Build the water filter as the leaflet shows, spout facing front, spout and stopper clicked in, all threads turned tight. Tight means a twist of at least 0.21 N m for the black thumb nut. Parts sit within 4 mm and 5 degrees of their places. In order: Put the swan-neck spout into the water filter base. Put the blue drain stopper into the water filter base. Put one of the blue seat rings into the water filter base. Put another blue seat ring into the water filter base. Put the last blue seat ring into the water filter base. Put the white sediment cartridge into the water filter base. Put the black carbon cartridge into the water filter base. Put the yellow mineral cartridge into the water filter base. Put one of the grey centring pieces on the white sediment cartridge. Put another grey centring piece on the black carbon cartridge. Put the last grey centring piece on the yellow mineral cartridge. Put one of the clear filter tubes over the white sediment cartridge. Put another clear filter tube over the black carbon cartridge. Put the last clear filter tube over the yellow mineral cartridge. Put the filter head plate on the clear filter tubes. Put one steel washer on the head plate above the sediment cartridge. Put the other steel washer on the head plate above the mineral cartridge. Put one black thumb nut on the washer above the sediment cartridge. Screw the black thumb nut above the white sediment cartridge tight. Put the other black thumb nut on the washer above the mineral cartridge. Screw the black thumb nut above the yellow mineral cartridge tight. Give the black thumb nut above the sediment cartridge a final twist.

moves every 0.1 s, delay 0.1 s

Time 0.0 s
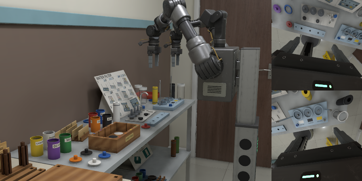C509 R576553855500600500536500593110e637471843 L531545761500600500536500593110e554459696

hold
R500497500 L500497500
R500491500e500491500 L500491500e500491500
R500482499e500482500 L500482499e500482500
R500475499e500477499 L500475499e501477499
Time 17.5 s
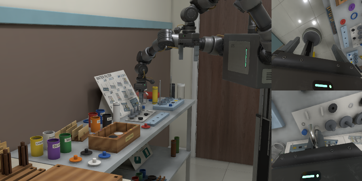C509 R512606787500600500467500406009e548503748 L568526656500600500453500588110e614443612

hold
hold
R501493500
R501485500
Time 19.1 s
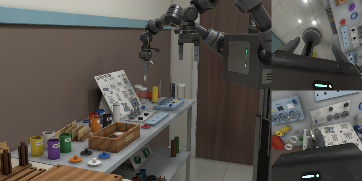C509 R522554797500600500466500406009e560468750 L568526656500600500453500588110e614443612

R537493539
R536497539500501499500
R537501539500501499500
R537504539
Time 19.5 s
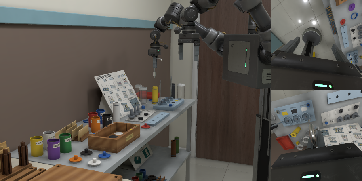C509 R537552814500600500465500406009e562464758 L568526656500600500453500588110e614443612

R538507539
R537509538500501500500
R536512538
R535514538501501500500e502507536
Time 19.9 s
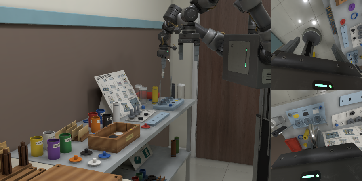C509 R553555831500600499464499407009e561466770 L568526656500600500453500588110e614443612

R535517538e503509538
R535519537500501500500e504512540
R534522535e505515541
R534525535500501499500e506518541
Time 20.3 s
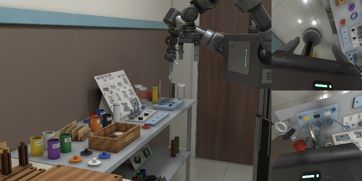C509 R568563847500600500463500407009e562470787 L568526656500600500453500588110e614443612

R531528533501501500500
R529532531501501500500
R526537527
R523540523
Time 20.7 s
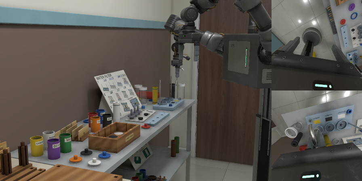C509 R581576861500600500462500408009e566479805 L568526656500600500453500588110e614443612

R515540516
R509538509
R503529503
R501519500
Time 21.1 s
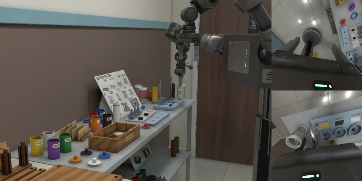C509 R587593867500600500462500408009e568491816 L568526657500600499453500588110e614443612

R500509499500501500500
hold
hold
hold
hold
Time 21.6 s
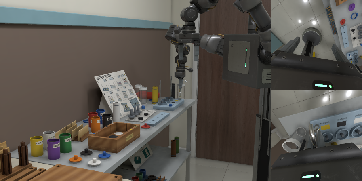C509 R587597867500600500461500408009e568495818 L568526656500600500453500588110e614443612

R500501499
R500502499
R500503500
R500504500
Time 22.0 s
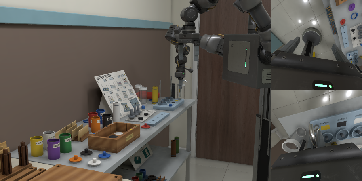C509 R587597867500600500461500408009e568495818 L568526656500600500453500588110e614443612

R501505500
R500506500
R500506499
R500505499
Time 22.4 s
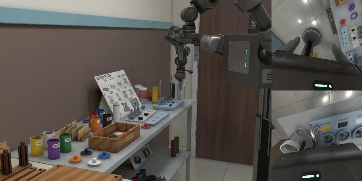C509 R587600867500600500461500408009e568496818 L568526656500600500453500588110e614443612

R500505500
R500505500
R500506500
R500508500
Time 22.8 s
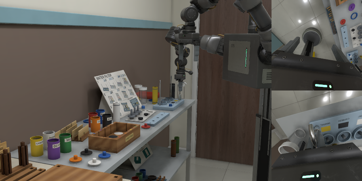C509 R587601867500600500461500408009e568498819 L568526656500600500453500588110e614443612

R500509500
hold
R500507500500500500500
R500505500
R500502500
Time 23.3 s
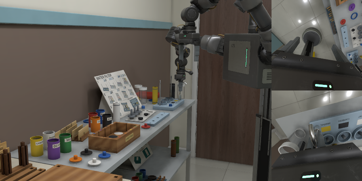C509 R587601867500600500461500408009e568498819 L568526656500600500453500588110e614443612

R500500500
R500498499
R500497499
hold
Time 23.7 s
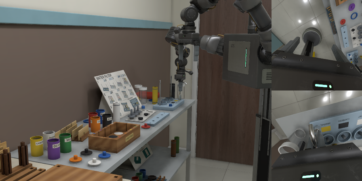C509 R587601867500600500461500408009e568498819 L568526657500600499453501588110e614443612

hold
hold
hold
R500499499
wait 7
R500500500500500500526
hold
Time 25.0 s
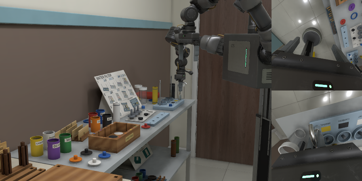C509 R587601867500600500461500408009e568498819 L568526657500600499453500588110e614443612

hold
hold
hold
hold
R500491499
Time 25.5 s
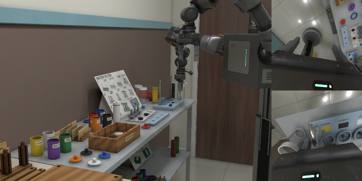C509 R587601867500600500461500408035e568498819 L568526656500600500453500588110e614443612

R500482499
R500472499
R500464499
R498456498
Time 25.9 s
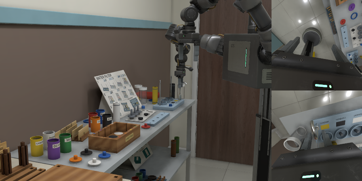C509 R587592867500600500461500408035e568493817 L568526656500600499453501588110e614443612

R495452495500500500503
R485458485500499500500
R474466475
R466475468500498500500
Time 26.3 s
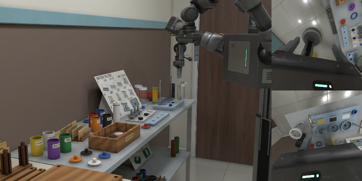C509 R583574863500600500462500407038e567482809 L568526657500600499453501588110e614443612

R462482465500498500500
R461488464499498500500
R461492464499498500500
R462495464
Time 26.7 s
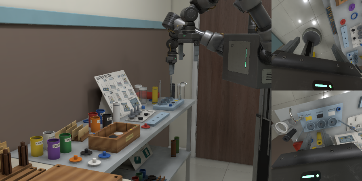C509 R566567848500600500465500407038e561475792 L568526656500600500453500588110e614443612

R462498463500499500500e492496463
R461501463500498500500e493498465
R461503464500498500500e494501468
R461506464500498500500
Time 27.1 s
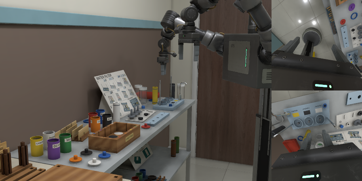C509 R550566832500600500467500406038e557474776 L568526656500600499453500588110e614443612

R461509464500498500500
R462512465
R463515465499498501500
R464520466499498501500
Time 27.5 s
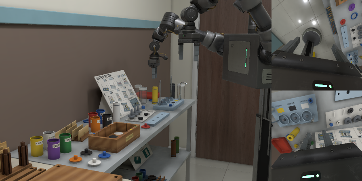C509 R533571817500600501469501405038e555477764 L568526656500600499453500588110e614443612

R466525469500498500500
R469532473
R474538476500498501500
R483545484
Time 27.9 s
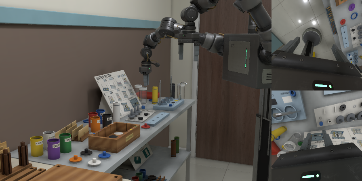C509 R519583804501600500471500404038e551486757 L568526656500600500453500588110e614443612

R491549491
R497547497e493532505
R500540500e495527507
R501529501
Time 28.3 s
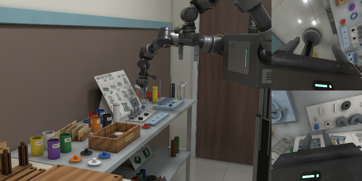C509 R516603800500600500472500404038e548500757 L568526656500600500453500588110e614443612

R501519501
R500509500
hold
hold
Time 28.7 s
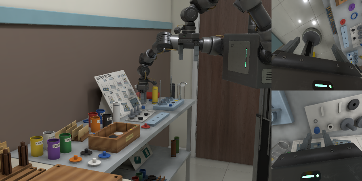C509 R516610800500600500472500404038e547506758 L568526656500600500453500588110e614443612

hold
R500506500
R500513500
R500518500
R500518501
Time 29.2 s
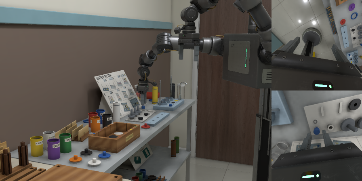C509 R516613800500600500472500404038e547508758 L568526656500600500453500588110e614443612

R500512501
R501506500
hold
hold
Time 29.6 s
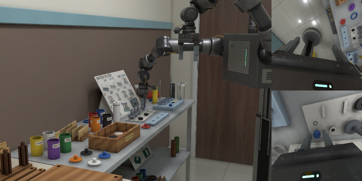C509 R516618800500600500472500404038e547513759 L568526656500600500453500588110e614443612

R500500500500500500463
hold
R500500500
hold
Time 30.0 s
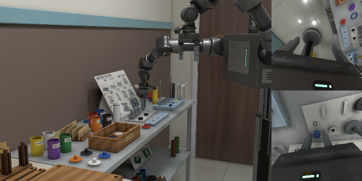C509 R516618800500600500472500404026e547513760 L568526656500600500453500588110e614443612

hold
hold
R500493500
R500485500
R501474500500499500500
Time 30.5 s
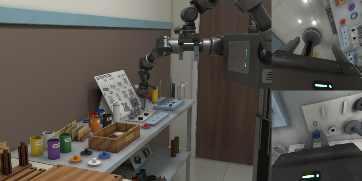C509 R516617800500600500472500404022e547512759 L568526656500600500453500588110e614443612

R502464501500498499500
R506455501500494499500
R511450502500489500500
R517449504500485500500e508463491
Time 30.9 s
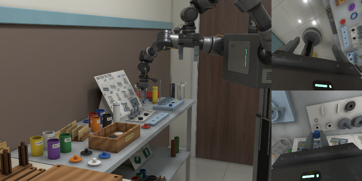C509 R517603800500600500477500403022e548502757 L568526656500600499453501588110e614443612

R522452505500483499500
R529455507500482499500
R534458509500481499500
R539464510499482499500
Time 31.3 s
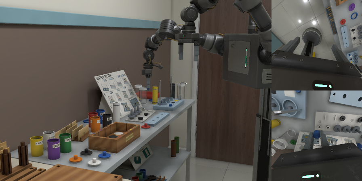C509 R526582803499600501501501400022e551487752 L568526656500600500453500588110e614443612

R543469511499482499500
R548478512500482499500
R550489512500481499500e504489505
R549506512500481499500e498501511
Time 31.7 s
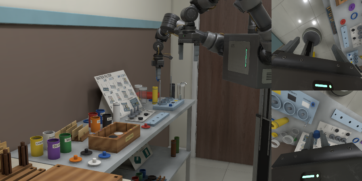C509 R543569807499600500527500404022e555479750 L568526656500600500453500588110e614443612

R544522511500482499500
R531539509500485499500
R518549506500488500500
R508553502500493500500
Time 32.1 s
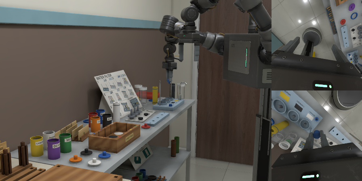C509 R561577811500600500551500414022e552484756 L568526656500600500453500588110e614443612

R503552500
R501547500
R501540500
R500530500e498524505
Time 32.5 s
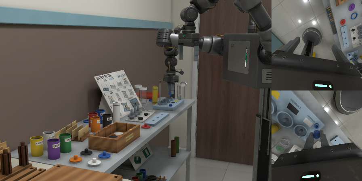C509 R563599812500600500556499417022e547503760 L568526656500600500453500588110e614443612

R500520500e499515503
R500510500e499506500
hold
hold
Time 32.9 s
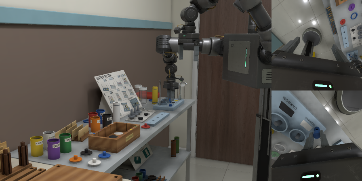C509 R563609812500600500556500417022e547510762 L568526656500600499453500588110e614443612

hold
hold
R500501499
R500503499
R500505500
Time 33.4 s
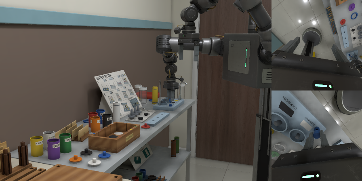C509 R563609812500600500556500417022e547510762 L568526656500600500453500588110e614443612

R500505500
R501505500
R501506500
R500506500
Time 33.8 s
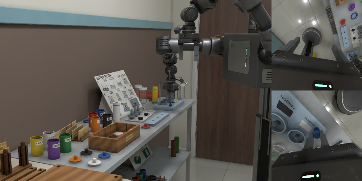C509 R563611812500600500556500417022e547512762 L568526656500600500453500588110e614443612

R500505500
R500505500
R500506500
R500506500
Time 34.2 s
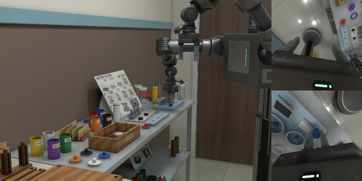C509 R563613812500600500556500417022e547514762 L568526656500600500453500588110e614443612

R500508500
R500509500
hold
R500508500
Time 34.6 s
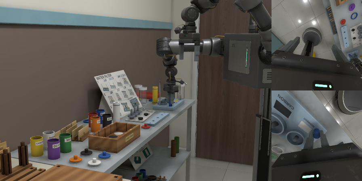C509 R563613812499600500556501417022e546515762 L568526656500600500453500588110e614443612

R501505500
R501502500
R501500500
R500498499
